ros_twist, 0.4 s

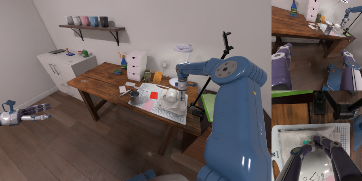R 518 -536 90, -25 -14 -96, -70 70 9, 0, tips 0 -2 145, 12 -2 144, -12 7 149. L 623 331 164, 31 -88 -36, -86 -42 28, 126, tips 0 75 145, 12 -74 147, -12 -74 147. Camera 157 -28 583, 73 -26 -64, -33 -94 1

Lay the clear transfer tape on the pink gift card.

right_twist: {linear: {x: 0.000, y: 0.000, z: 0.000}, angular: {x: 0.05, y: 0.02, z: 0.18}}
right_gripper: {position: 0.000}
right_thumb: {thumb_x: 0.000, thumb_y: 0.020, thumb_z: -0.015}
right_index: {index_x: 0.000, index_y: -0.018, index_z: -0.008}
right_middle: {middle_x: 0.000, middle_y: -0.016, middle_z: -0.009}
left_twist: {linear: {x: 0.000, y: 0.000, z: 0.000}, angular: {x: 0.00, y: 0.00, z: 0.00}}
left_gripper: {position: 0.126}
left_thumb: {thumb_x: 0.000, thumb_y: 0.000, thumb_z: 0.000}
left_index: {index_x: 0.000, index_y: 0.000, index_z: 0.000}
left_middle: {middle_x: 0.000, middle_y: 0.000, middle_z: 0.000}
